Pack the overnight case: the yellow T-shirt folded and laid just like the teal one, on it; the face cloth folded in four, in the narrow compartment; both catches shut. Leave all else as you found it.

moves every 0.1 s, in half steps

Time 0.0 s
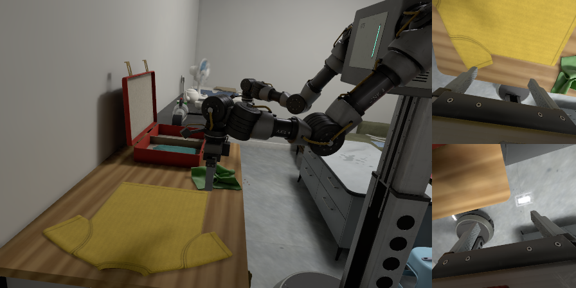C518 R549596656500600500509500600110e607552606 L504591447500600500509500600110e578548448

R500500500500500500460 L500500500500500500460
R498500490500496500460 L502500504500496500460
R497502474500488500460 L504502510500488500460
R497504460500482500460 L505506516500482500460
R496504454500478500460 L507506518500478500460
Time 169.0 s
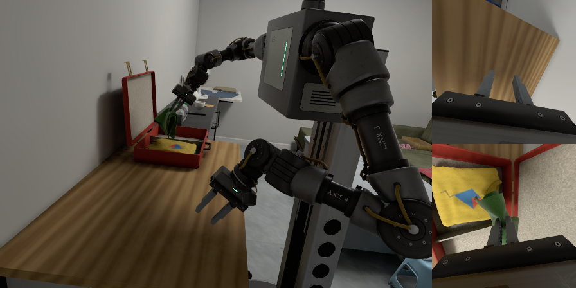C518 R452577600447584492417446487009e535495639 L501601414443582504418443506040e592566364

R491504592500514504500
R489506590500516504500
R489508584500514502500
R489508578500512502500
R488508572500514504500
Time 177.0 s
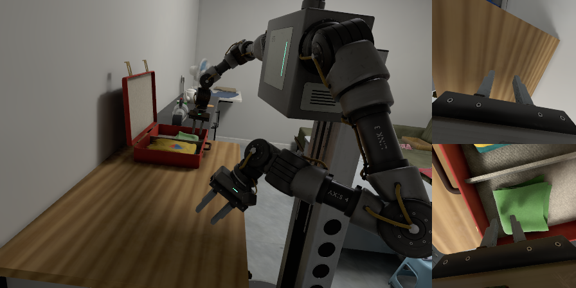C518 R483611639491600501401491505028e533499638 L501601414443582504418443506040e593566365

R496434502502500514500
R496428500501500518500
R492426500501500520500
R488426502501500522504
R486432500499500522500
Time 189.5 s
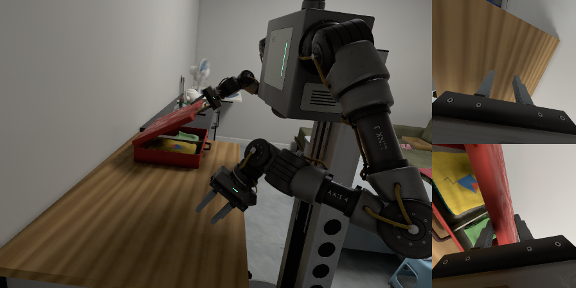C518 R479573609420559505441420503043e590556607 L501601414443582504418443506040e592566364

R524546499500502506500
R522544499500500506500
R520546499500500506500
R518544499502500504500
R514540498502500504500
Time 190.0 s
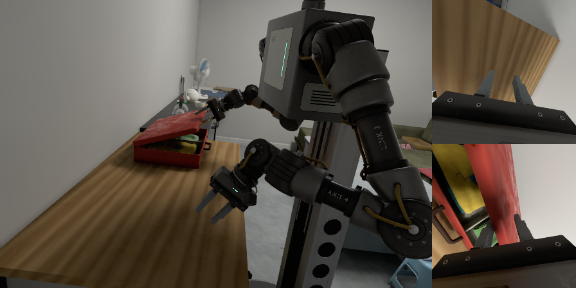C518 R485585609417556505445417503043e597566587 L501601414443582504418443506040e592566364

R512540498500500504500
R510538498500500504500
R508536500500500504500
R508532500500500504500
R506530500
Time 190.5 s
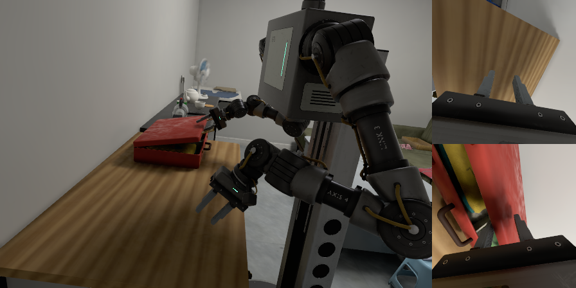C518 R487595609415552505448415503043e599570576 L501601414443582504418443506040e592566364

R504524498500500502500
R502512498
hold
hold
R502504500500500498500
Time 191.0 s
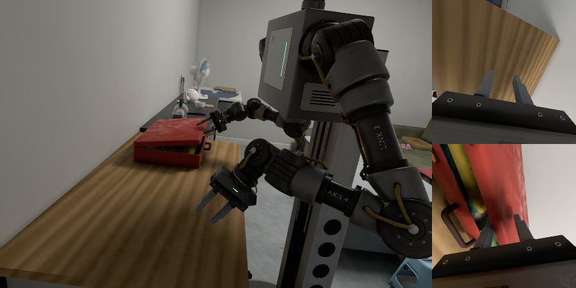C518 R488597608415552505448414503043e600571573 L501601414443582504418443506040e592566364

R504508500498500496500
R506512500498500496500
R508512500500500496500
R508514500500500496500
R508514498500500494500
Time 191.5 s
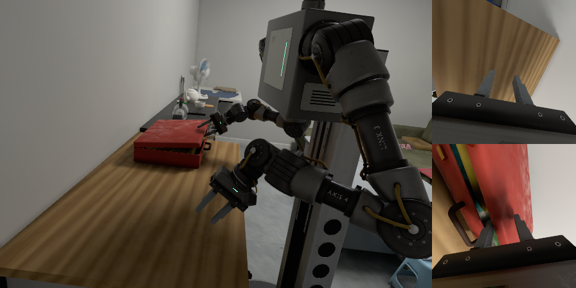C518 R489601608417555505445417503043e600571574 L501601414443582504418443506040e592566364

R508512498500500494500e498502496
R506508500500500496500
R504506500500500496500
R504506500500500494500
R504506498
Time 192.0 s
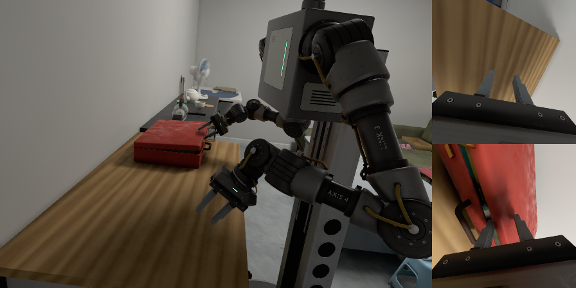C518 R491603608419559505441419503043e600571574 L501601414443582504418443506040e593566365

R504504498498500496500
R504504500498500494500
R502504500500500494500
R502504500500500496500
R504502498500500496500
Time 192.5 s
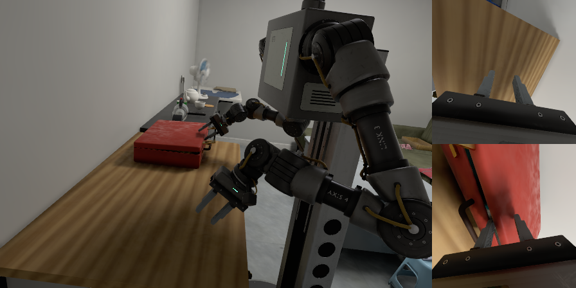C518 R491605608422562504438422504043e600570576 L501601414443582504418443506040e593566365

R504502498500500496500
R504502498500500496500
R506502498500500494500
R508502500500500494500
R510500500500500496500
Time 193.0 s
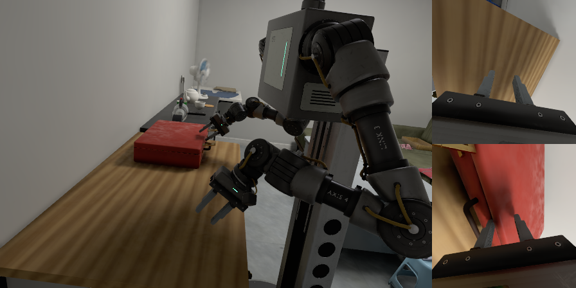C518 R493606608425566505434425504043e600569578 L501601414443582504418443506040e593566365

R512496498498500496500
R516492499498500494500
R518486499500500490497
R522480499500500488500
R524478497498500486500
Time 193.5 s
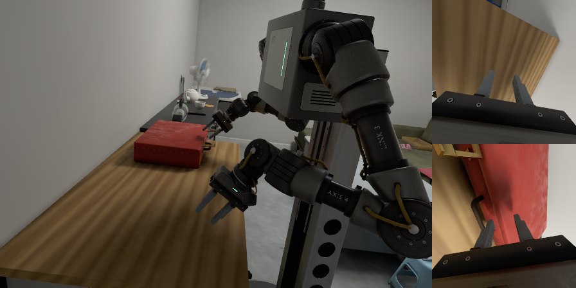C518 R498602608430572504428430504040e603565583 L501601414443582504418443506040e593566365

R524476497498500486500
R520472499498500486488
R518474499498500486500
R514478500498500488500
R508486500498498492500
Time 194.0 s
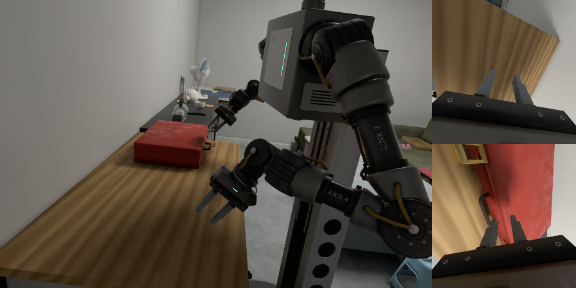C518 R503596607439580504421439505028e604555597 L501601414443582504418443506040e593566365

hold
hold
hold
hold
R504500508500500498492
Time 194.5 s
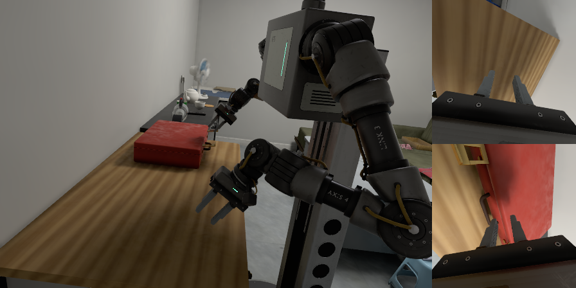C518 R503595607440580503420440505028e604553600 L501601414443582504418443506040e593566365

R507500518500500496484
R511502526500500496500
R511502530500502494479
R513502532500500492500
R513500534500500492495
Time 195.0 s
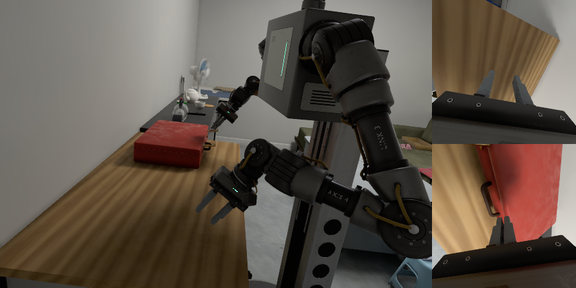C518 R506596615445583503417445505000e604549605 L501601414443582504418443506040e593566365

R515500537500500494500
R517502539500500492500
R517502541500500492500
R515502541500500492500e491484520
R515502541500500492500
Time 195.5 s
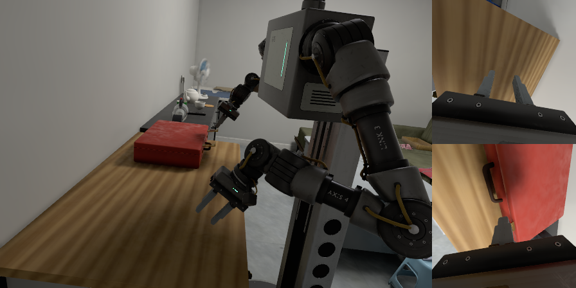C518 R510596626451587503413451505000e603544610 L501601414443582504418443506040e592566365

R515502541500500492500
R515504539500500492500
R515506539500502494500
R513506534500502494500
R509508528500500494500
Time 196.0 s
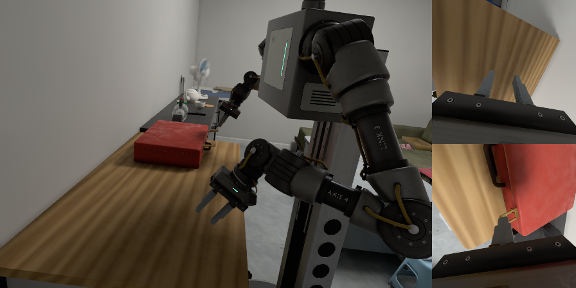C518 R514598635456590503410456506000e601540614 L501601414443582504418443506040e592566364

R505510524
R503512518500500498500
R502508510500500498500
hold
hold
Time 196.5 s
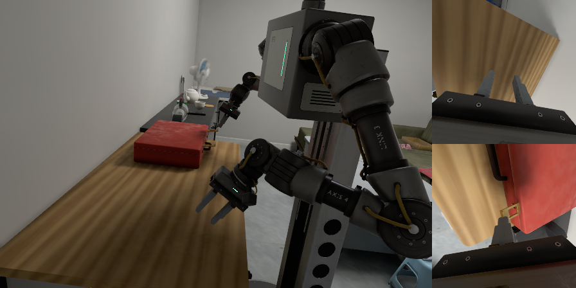C518 R514600639458591503410458505000e600539616 L501601414443582504418443506040e592566364

hold
R500502500
R498506500
R494510502
R494510502498500500500
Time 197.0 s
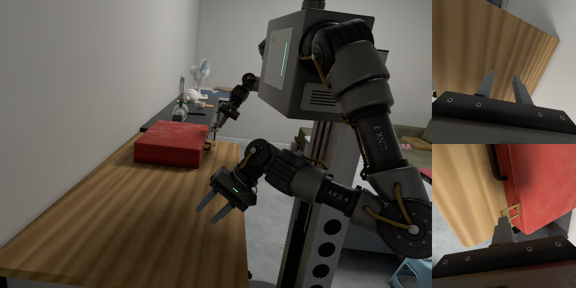C518 R514601639458591503410458505000e599539616 L501601414443582504418443506040e592566364

R494510500
R494510500
R496510500
R498510500502500502500
R500510500502500504500
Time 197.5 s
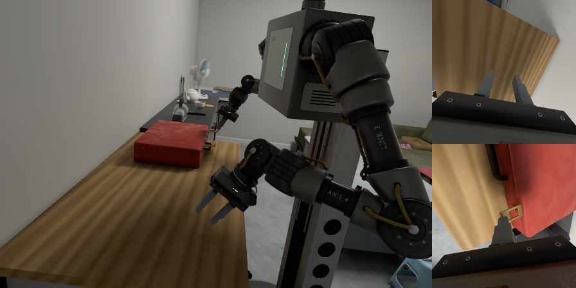C518 R513604639457590503410457505000e598541615 L501601414443582504418443506040e592566364

R502510500500500506500
R502510500500500506500
R502510498500500506500
R502510498500500506500
R502510500500500506500
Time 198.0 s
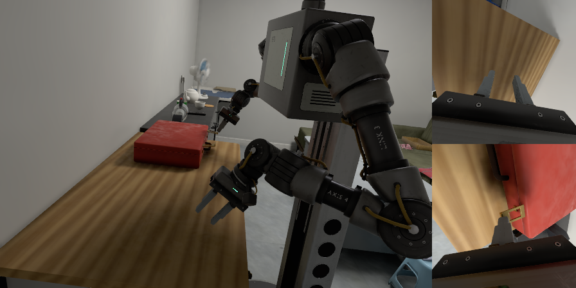C518 R513607639452588503412452505000e601544611 L501601414443582504418443506040e592566364

R500512500502500504500
R500510500502500504500
R500510500500500506500
R500512500500500506500
R498512500500502506500
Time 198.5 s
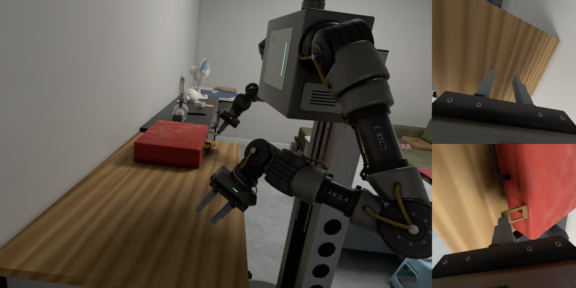C518 R513610639448585503415448505000e602547608 L501601414443582504418443506040e592566364

R498510500500500506500
R498510500502500506500
R498510500502500506500
R496510500500500506500
R496510500500500506500
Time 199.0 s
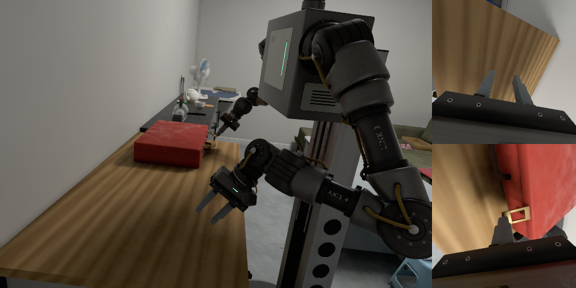C518 R512612639443582503418443505000e603550604 L501601414443582504418443506040e592566364

R496510500500500504500
R496510500500500504500
R496510502502500506500
R496510500502500506500
R494510500500500506500
